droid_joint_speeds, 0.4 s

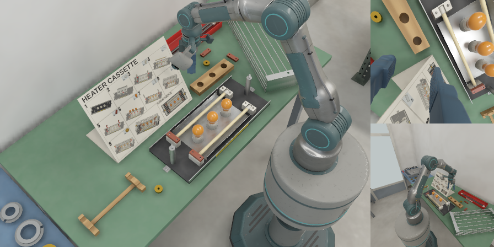R joints -5 28 95 5 60 -42, 577 64 172, -6 7 -100, -70 71 9, 64. Torso joints 173. Base. Camera -171 858 1347, 41 -41 -82, -72 -69 -2

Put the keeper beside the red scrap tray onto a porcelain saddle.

[0.40, 0.28, -0.53, 0.04, 0.21, 0.45, 0.29, 0.000, 0.000, 0.000, 0.000]
